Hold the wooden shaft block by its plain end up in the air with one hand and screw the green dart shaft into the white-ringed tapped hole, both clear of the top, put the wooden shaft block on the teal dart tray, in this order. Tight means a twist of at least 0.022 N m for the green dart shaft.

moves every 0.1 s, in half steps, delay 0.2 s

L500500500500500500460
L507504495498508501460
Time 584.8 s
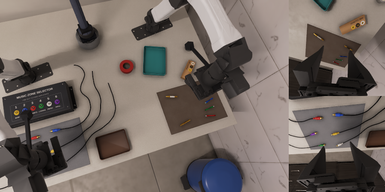C571 R431676259500600503589499546075 L562677327498600500589501546075

L514508486494520502460
L523514476493536505472
L531518468491550506500
L535522464487564505500
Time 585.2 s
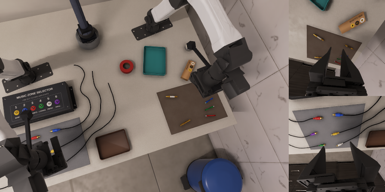C571 R431676259500600503589499546075 L564678325497600498594503535022

L538522461485572506500
L541522458483578505500
L541520458480580504500
L542520460479580502500
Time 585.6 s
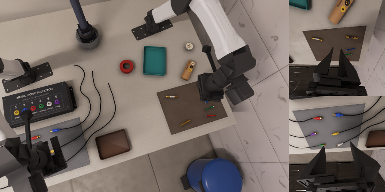C571 R431676259500600503589499546075 L571682319492599492599507488022

L543522457478580500500
L541528458478578498500
L536532462478576498500
L532532468480570497500
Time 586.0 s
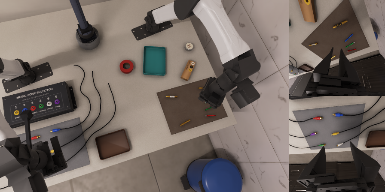C571 R431676259500600503589499546075 L578685313486598485578502438022

L527534476482562498500
L525536477487546501500
L528536474492528501500
L528534474
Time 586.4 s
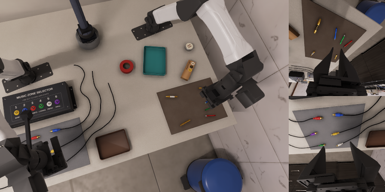C571 R431676259500600503589499546075 L584688307482596479546490412022

L527528476
L520518481
L512510487
hold
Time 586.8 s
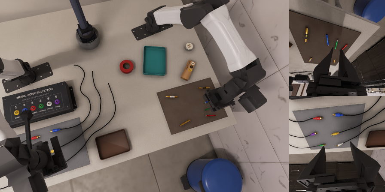C571 R431676259500600503589499546075 L589694304481596480542489410022

hold
L503510497499502503495
L502514499499498503500
L500520500496496501500
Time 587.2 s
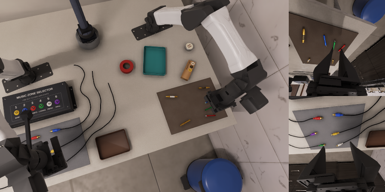C571 R431676259500600503589499546075 L589693303482596479541488410018

L497536503
L496542506499496503500
L500532504499496503500
L501526502499498503500
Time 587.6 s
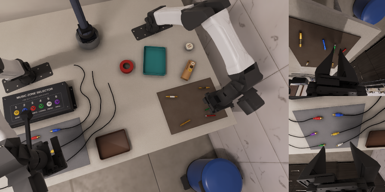C571 R431676259500600503589499546075 L589700304481596479543489410017

L499526503
L499526503
hold
hold
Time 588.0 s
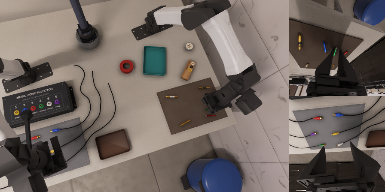C571 R431676259500600503589499546075 L589701304481596478543488411017

L500524504
L499522507501498502483
hold
hold
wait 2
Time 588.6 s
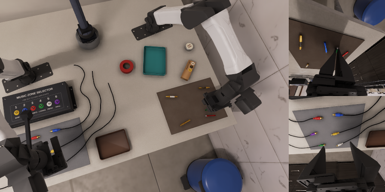C571 R431676259500600503589499546075 L588701304481596478543488411005

hold
R511496511495486493460 L503492501498500501500
R524492523491472484460 L502464499
R537490535486458475460 L492442497496500501500
R547488542482448471482 L479430491
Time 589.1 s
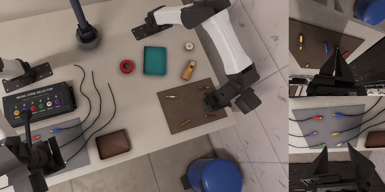C571 R433676261504600501585497553038 L588699305480596480543490410005

R554486550479438468500 L455440501493500505500
R558484554475432465500 L428448509496504510500
R559484556473428464500 L408460517498504516500
R558484559471428464500 L399468521498504516500
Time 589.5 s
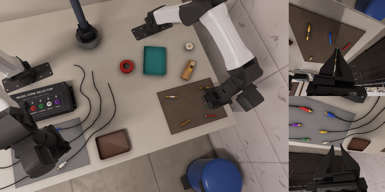C571 R443674269525597494557491582020 L581691305477595478543490410005

R556484560469428465500 L396474524500504517500
R554482560466428464500 L398474525502504516500
R553482558464430465500 L400474525502504516500
R554486560463430465500 L398472525503504518500
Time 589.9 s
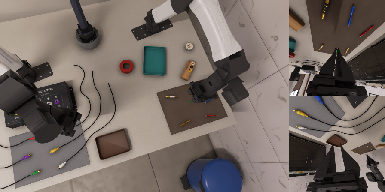C571 R453671280550587493511502599020 L562687309467592480541495409005

R555488562462432464500 L396472526503504518500
R555488562461432462500 L396470526505504517500
R554486560459434462500 L396472526505504517500
R557484561457436461500 L401472527507504517500
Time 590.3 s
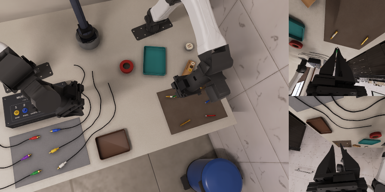C571 R463669291570571501470528591020 L544683313457589484538502408005

R555484562457438461500 L406474529509504516500
R550484562456438459500 L412476528508504514500
R545484560458442459500 L417476529507504512500
R542484557458444459500 L421474529507504512500
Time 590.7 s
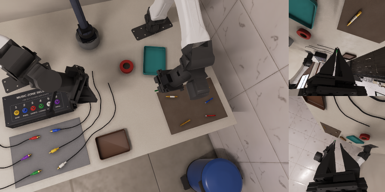C571 R474666302583554515449561561020 L526679317448585489535509407005

R539494549462450464500 L430474524507504512500
R538504541468458469500 L436476519506504510500
R542516535481472480500 L444476516504504509500
R544522530490486491500 L451472513501502508500
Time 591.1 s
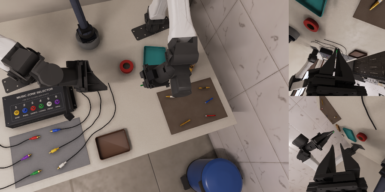C571 R482664311587539531453585525020 L513676320442582495531516406005

R545516525496494495500 L459472512500502506500
R542508518499498496500 L466476511502502506500
R527502509499500496500
hold
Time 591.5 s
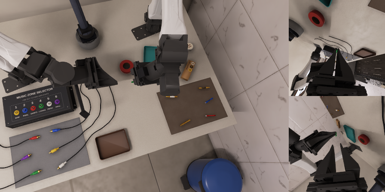C571 R490667316587536535456588519020 L506674322440580498529519406005

hold
R508492499
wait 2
R521500504499502498497
R536508509499502498497
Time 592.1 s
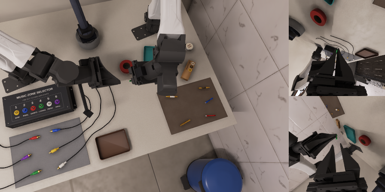C571 R491667316587536535456588519020 L505673322440580498529520406005

R545510510
R547504509499502496500
R548500511
R546502514
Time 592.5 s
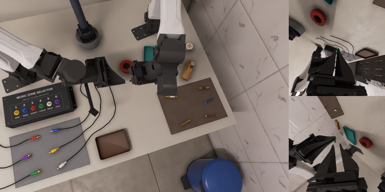C571 R497671318587536534456588519017 L505673322440580498529520406005

R540502510
R533502508
R523498504
hold
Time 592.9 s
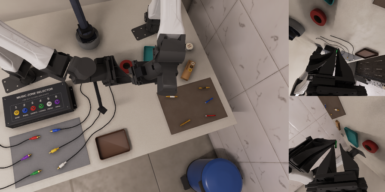C571 R503673320587536534456588519017 L505673322440580498529520406005

hold
hold
R512488497
R512486497500502496483
R512486497
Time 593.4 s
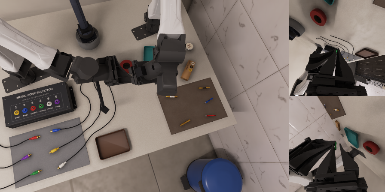C571 R503673321587536534456588519017 L505673322440580498529520406005

hold
hold
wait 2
L494484500497500503515
hold
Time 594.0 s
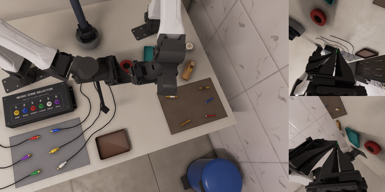C571 R504672321587535534457588519003 L505673322440580498529520406005

hold
hold
L507488506
L529496519499500503500
L551502525504498499500
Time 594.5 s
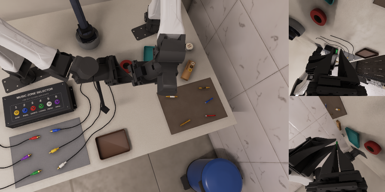C571 R504672321587535534457588519003 L505673322439579498529520406020

L569510527510494492500
L576514524522486479532
L581522526537474464500
R497484499496502501500 L586526522545464452500
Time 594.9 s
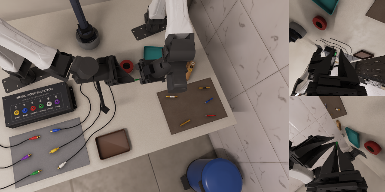C571 R504672321587535534457588519003 L516674326442582499532521408021

R477472503489506511500 L590528520542460444500
R454458508480508521500 L594526519538460440500
R436446513471508529500 L592526521534460439500
R421444512461508537500 L591524524531462438500
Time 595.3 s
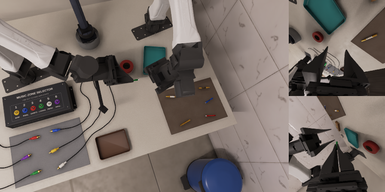C571 R500672321585542531452586517003 L532679330470594513560529426052

R405446510451506545500 L588522527529466439500
R395448507446504547500 L579520525526470442500
R395448505442500543500 L568522520523474450500
R407452505443496536500 L558528516518484465500
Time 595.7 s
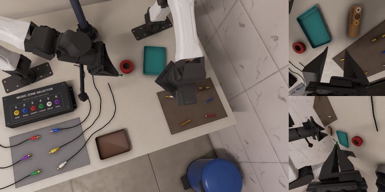C571 R484663323571570511430571498003 L549684336504595530584512448052

R422456505447492530500 L552540512512492482500
R438460505456492524500 L545544510509498494500
R447462502464494517500 L536540514
R455468501470496512500 L524530512
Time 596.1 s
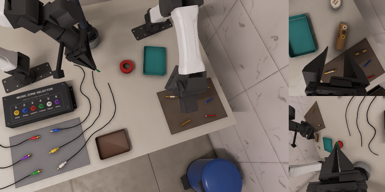C571 R467657324551584484415546474003 L559689338519590540590500457052

R466476501477496507500
R477482501484496504500
R487484501
R494486500497500499500
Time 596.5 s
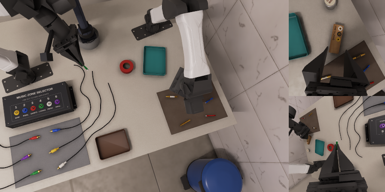C571 R460653324545584470413533462003 L562693339519589541590500457052

R496488500
hold
hold
L501516508499500496497
